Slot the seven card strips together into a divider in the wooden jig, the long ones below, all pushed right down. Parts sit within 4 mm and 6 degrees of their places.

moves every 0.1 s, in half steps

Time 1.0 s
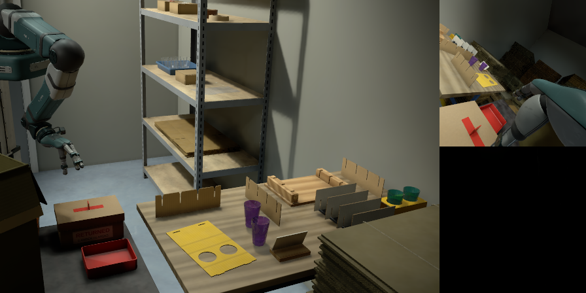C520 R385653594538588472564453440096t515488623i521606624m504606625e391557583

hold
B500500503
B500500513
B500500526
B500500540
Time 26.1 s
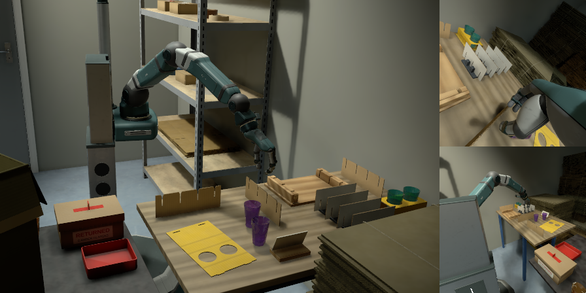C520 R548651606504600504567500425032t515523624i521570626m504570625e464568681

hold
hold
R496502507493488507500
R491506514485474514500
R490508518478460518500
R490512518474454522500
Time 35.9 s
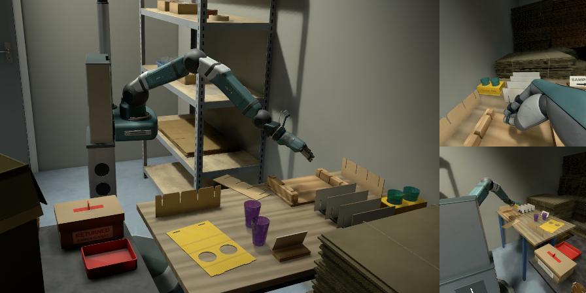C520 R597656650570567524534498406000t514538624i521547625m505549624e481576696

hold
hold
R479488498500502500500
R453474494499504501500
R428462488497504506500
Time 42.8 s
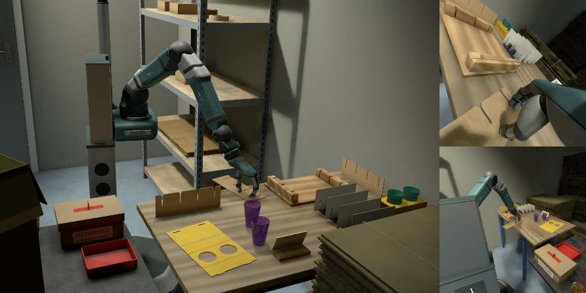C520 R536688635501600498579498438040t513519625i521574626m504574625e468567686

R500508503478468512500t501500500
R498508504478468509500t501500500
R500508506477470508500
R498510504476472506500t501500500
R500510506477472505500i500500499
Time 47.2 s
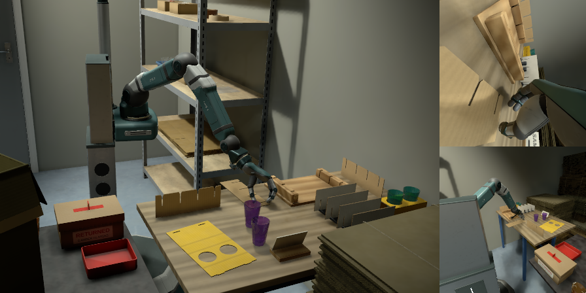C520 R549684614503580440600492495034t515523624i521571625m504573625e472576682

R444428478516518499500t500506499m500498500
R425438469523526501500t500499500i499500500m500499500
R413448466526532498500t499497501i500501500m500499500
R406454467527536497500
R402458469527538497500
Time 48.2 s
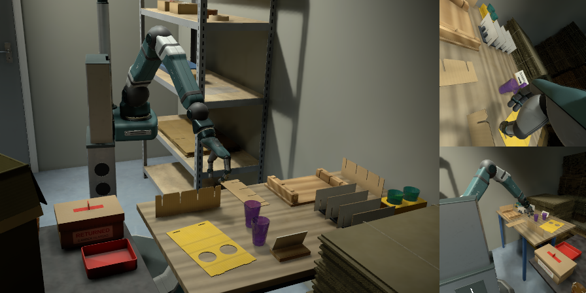C520 R505660603489598483576497435032t515523624i521570625m504571625e446553684

R403478476522552482500
R409498476519552482500
R419518478516548482500
R447534484510532488500
R473538492504514496500
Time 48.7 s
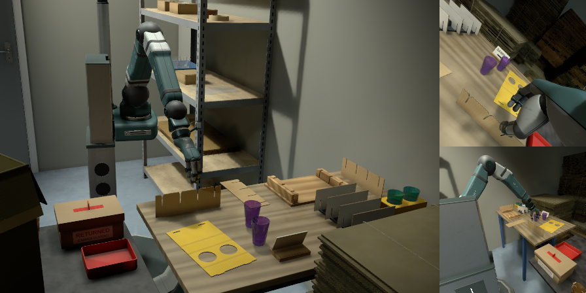C520 R485660599502600501543500410032t515523624i521570625m504571625e438551683

R492528497
R496512498
hold
hold
hold
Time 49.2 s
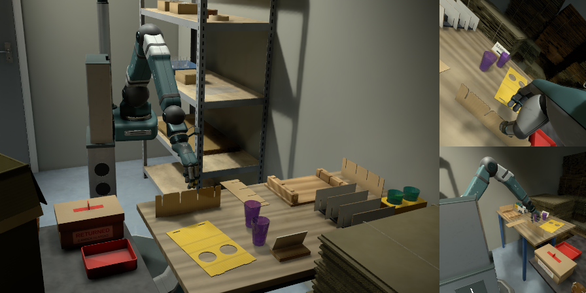C520 R484664598502600501542500409032t515523624i521570625m504571625e439552681

R499522501
R497544500
R499552499
R500544500
R499526501
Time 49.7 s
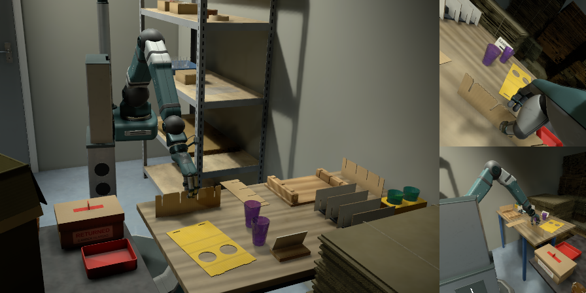C520 R483674598502600501542501409032t515523624i521570625m504571625e441556677

hold
R500500500
Rt500505500i500496500m500496500
hold
Ri500496500m500496500
R500500500t500504500i500496500m500496500
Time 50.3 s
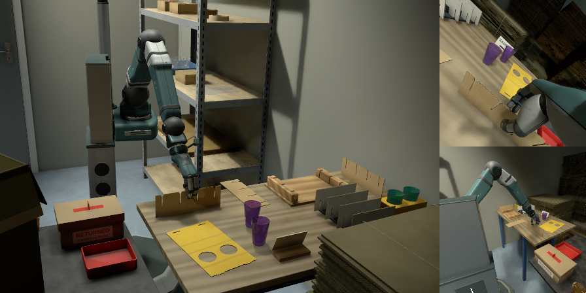C520 R483674598502600501542500409025t515527624i521567625m504568625e441557676

Rt500504500i500496500m500496500
Ri500496500m500496500
Rt500504500i500495500m500496500
Rt500504500i500495500m500496500
Rt500504500i500495500m500496500
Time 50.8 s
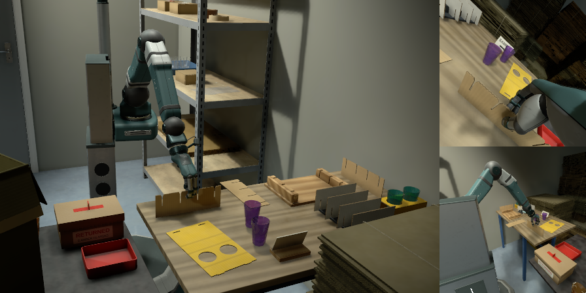C520 R483674598502600501542500409012t515533624i521560625m504561625e441557676

Rt500504500i500495500m500496500
Rt500504500i500495500m500496500
Rt500504500i500495500m500496500
Rt500504500i500495500m500495500
Rt500504500i500496500m500495500
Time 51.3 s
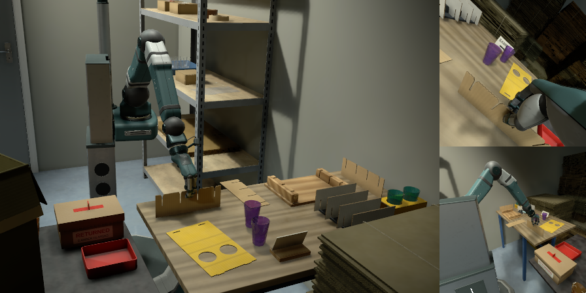C520 R483674598502600501542500409002t515538624i521554626m504556625e441557676

Rt500499500i500499499m500495500
Rt500504499i499497499m500500499
Rt500508497i499495498m500500499
Rt501513495i499493497
R500498500t501511496m500498499
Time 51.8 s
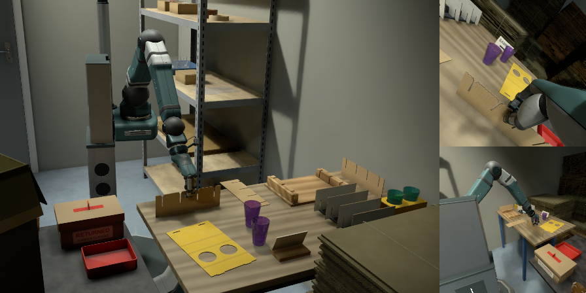C520 R483674598502600501542500409000t515539624i521553626m504554625e441557676

R500482500i499492497m500496498
R500466500
R500462500
R500470500
R500482500
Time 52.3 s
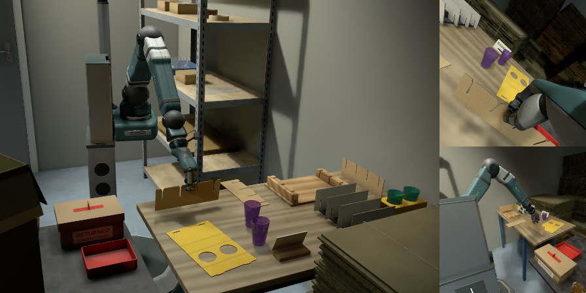C520 R483668598502600501542500409000t515539624i520552626m504554625e439554679

R500492500
hold
hold
R521492502503512489500
R544484506506524478500
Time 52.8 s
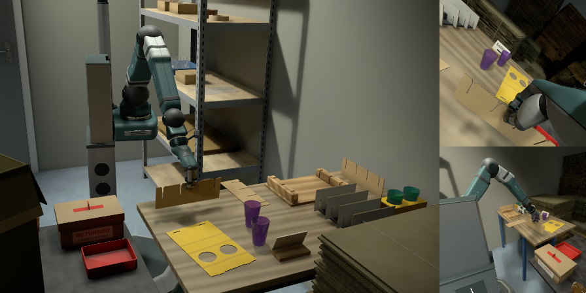C520 R484667598502600501541500409000t515539624i520552626m504554625e439553680

R569474506508534465500
R583470507507538458500
R595466507504534452500
R600468507503530453500
R600474510500522453500
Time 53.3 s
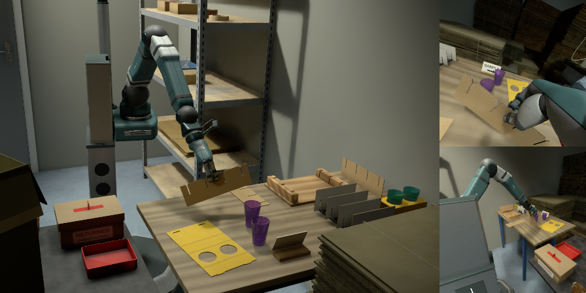C520 R507658600540592501510497401000t515539624i520552626m504554625e445553683

R593486511499516458500
R565508511500510470500
R532526505499504484500
R511524503
R504510502500500497500
